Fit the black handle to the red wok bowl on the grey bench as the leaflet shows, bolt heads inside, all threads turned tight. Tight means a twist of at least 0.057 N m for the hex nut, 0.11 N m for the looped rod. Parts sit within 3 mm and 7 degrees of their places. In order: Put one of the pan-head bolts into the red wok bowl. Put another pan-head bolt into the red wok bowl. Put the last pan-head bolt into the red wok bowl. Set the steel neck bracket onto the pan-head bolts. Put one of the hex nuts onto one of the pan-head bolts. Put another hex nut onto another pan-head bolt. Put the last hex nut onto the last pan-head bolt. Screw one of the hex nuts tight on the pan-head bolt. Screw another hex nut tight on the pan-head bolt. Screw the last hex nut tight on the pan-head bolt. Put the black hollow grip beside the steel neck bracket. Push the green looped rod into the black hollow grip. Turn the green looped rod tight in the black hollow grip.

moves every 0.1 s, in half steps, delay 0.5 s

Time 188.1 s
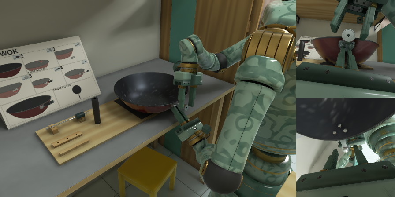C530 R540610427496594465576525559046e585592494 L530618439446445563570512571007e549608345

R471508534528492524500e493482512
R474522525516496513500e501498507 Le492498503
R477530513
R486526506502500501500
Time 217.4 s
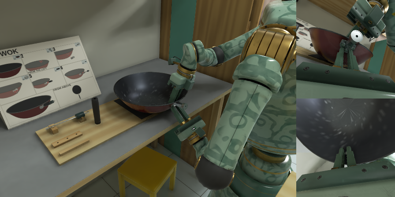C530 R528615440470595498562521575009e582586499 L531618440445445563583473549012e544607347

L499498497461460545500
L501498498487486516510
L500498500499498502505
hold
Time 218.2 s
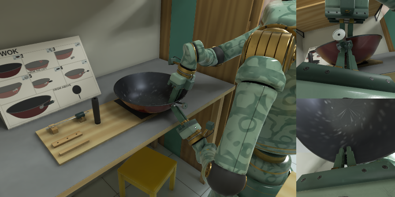C530 R528615440470595498563521575009e582586499 L530617439446445563552537577014e551608344

L504500502527526469500e479496509
L505500503553554438500
L505500503564566425500
L505500503560562432500
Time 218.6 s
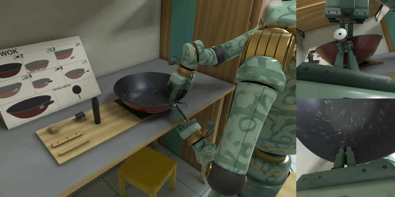C530 R528615440470595498563521575009e582586499 L530617439446445563552536577012e551608344

L504500502538540457500
L500498500508510489488
L498498499473474529500e507500495
L497500496448448561500
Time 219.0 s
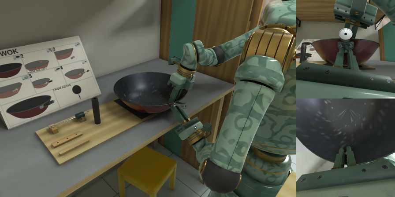C530 R528615440470595498563521575009e582586499 L530617439445444563566517573012e547608346

L497500496437436573500
L497498496440438570500
L499498497463460544500
L501500498492490511510
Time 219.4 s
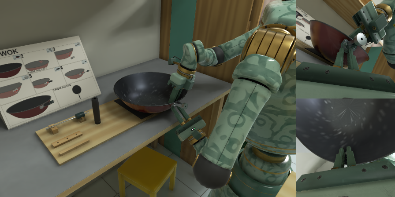C530 R528615440470595498562521575009e582586499 L531618439445445563584466543008e543607347

L502500501525526470505e478496507
L503500504551552441500
L504498505563564427500
L505498503561562431500e463492519
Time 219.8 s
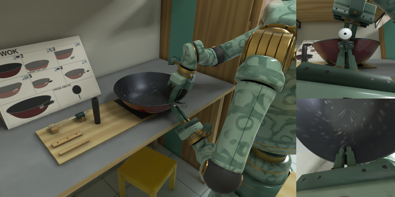C530 R528615440470595498562521575009e582586499 L530618439446445563559528576007e550608344

L504498502537538456500
L502500501508510489488
L501500498475476530500
L497500496448448561500
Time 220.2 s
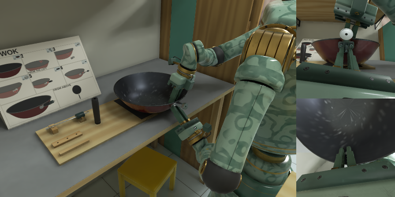C530 R528615440470595498562521575009e582586499 L530618439445445563571508570012e547608346

L497500496437436573500
L497498496440436570500e535508485
L499498497462460546500
L501500498490490511510
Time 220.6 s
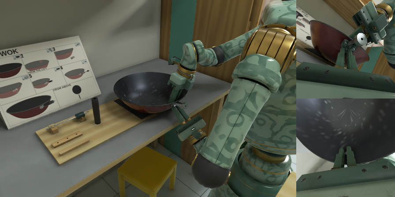C530 R528615440470595498562521575009e582586499 L531618439445445563583466543008e543607348

L502500501525526470505
L504500502552552439500
L504500505563564427500
L504498505561562431500e460492520
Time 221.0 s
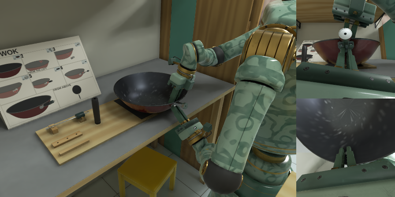C530 R528615440470595498562521575009e582586499 L530618439445445563559528576007e550608344

L504498502538540457500
L500498500509510491488
L499500497475474530500
L497500496449448559500
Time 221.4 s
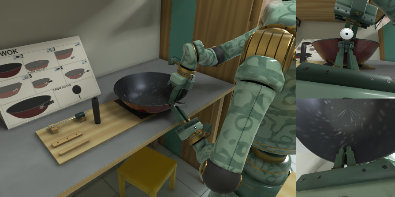C530 R528615440470595498562521575009e582586499 L530618439445445563571508570012e548608345

L497500496437436573500
L497498496439438569500e534506486
L499498497462460543500
L501500498492490511510
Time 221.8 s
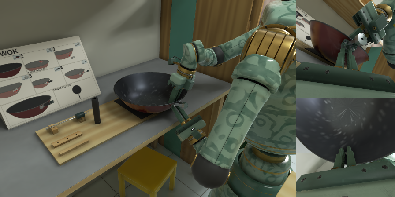C530 R528615440470595498562521575009e582586499 L531618439445445563584466543008e542607348

L502500501526524473505
L504500505551552441500
L504498505563566427500e459492517
L505498503561564431500
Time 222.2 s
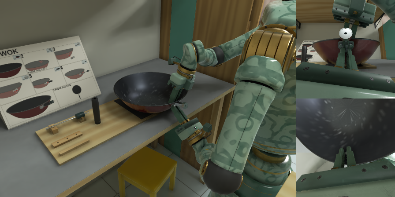C530 R528615440470595498562521575009e582586499 L530618439446445563559528576007e549608344

L504498502537538456500
L502500501508510489488
L498500499476474528500
L497500496449448559500e524504488
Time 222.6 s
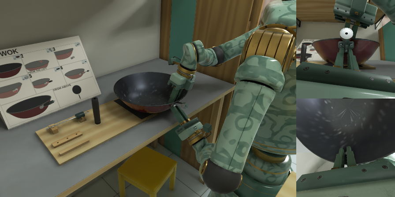C530 R528615440470595498563521575009e582586499 L530618439445444563571509570012e548608346

L497498496437436573500
L497498496439438569500
L499500497462460543500
L501500498492490511510
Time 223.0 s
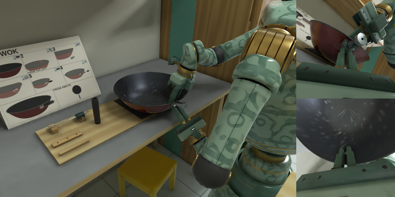C530 R528615440470595498562521575009e582586499 L531618439445445563584466543008e543607348

L502500501526526473505
L503500504551552441500e463494514
L504498505563564427500
L505498503561562431500
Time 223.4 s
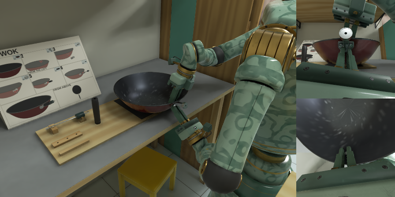C530 R528615440470595498562521575009e582586499 L530618439445445563565520574007e549608344

L504498502537540456500
L502500501508510489488
L498500499475474530500
L497500496449448559500e524506488
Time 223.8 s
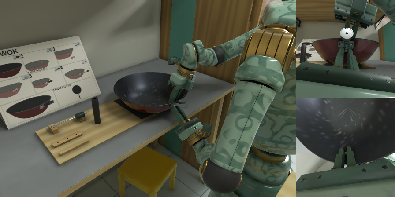C530 R528615440470595498563521575009e582586499 L530618439445445563571508570012e547608346

L497498496437436573500
L497498496440438570500
L499498497463460544500
L501498498490490511510
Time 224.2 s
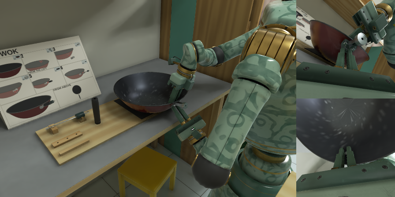C530 R528615440470595498562521575009e582586499 L531618439445445563584466543008e543607348

L502500501524526472505
L505500503551552441500e467494516
L504500505563564427500
L504498505562562429500
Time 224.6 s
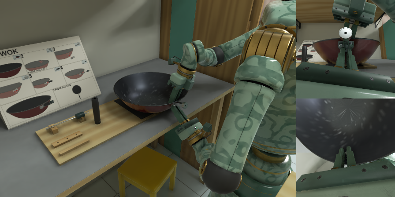C530 R528615440470595498562521575009e582586499 L530618439446444563559528576007e549608345

L502498501538540457500
L501498498510510489488
L499500497475474530500
L498500499449448559500e524506488
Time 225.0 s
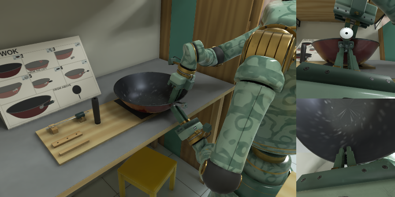C530 R528615440470595498563521575009e582586499 L530618439445445563571509570012e547608346

L497500496437434573500
L497498496439438569500
L499498497462460543500
L501500498487486516510
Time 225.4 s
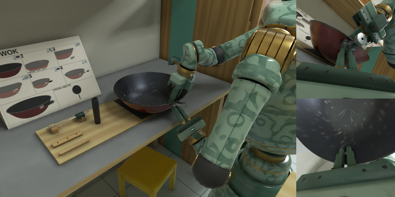C530 R528615440470595498562521575009e582586499 L531618439445445563584466543008e543607348

L501500498499498502505
hold
L500498500500500500500
hold
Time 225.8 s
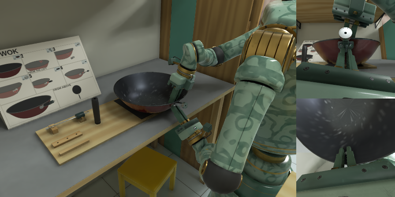C530 R528615440470595498563521575009e582586499 L530618439446445563559528576007e550608344

hold
hold
hold
hold
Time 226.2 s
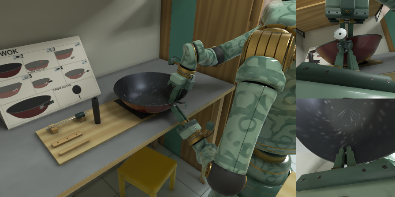C530 R528615440470595498563521575009e582586499 L530618439445445563552536577012e551608344

R502496501
hold
hold
R501498498
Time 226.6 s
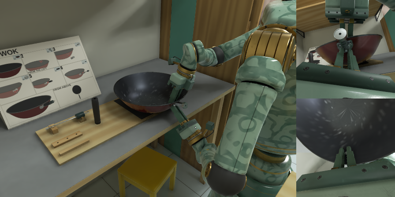C530 R528615440470595498563521575009e582586499 L530618439445445563552537577012e551608344

hold
L502500501505504496500
L504500502527528469500e477496508
L505498503551552441500
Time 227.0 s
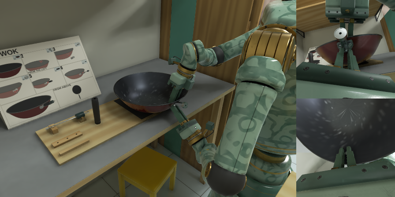C530 R528615440470595498562521575009e582586499 L530618439445445563552537577012e551608344

L505498503563564427500
L505498503560562430500
L504498502538540457500
L500498500510510489488
L498500499475474530500e506500497
L497500496448448561500
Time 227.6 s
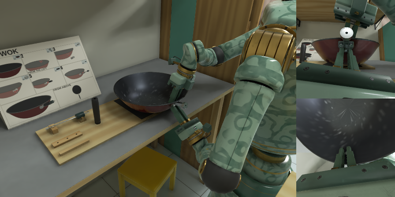C530 R528615440470595498563521575009e582586499 L530618439445445563572508569012e547608346

L497500496437436573500
L498498495440438568500
L500498496462460543500
L501500498492490511510
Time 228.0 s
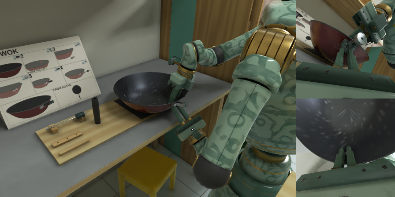C530 R528615440470595498563521575009e582586499 L531617439445445563584466543011e543607348

L502500501527524471505e481498510
L504500505551552441500
L504500505563564427500
L505498503561562431500
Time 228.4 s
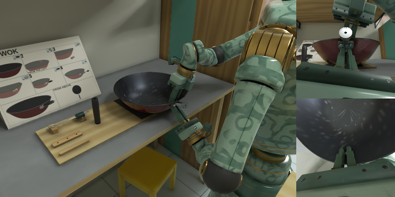C530 R528615440470595498563521575009e582586499 L530618439446445563559528575007e550608344

L504498502538540457500
L500498500510510489488
L498500499473474529500e507500495
L497500496448448561500
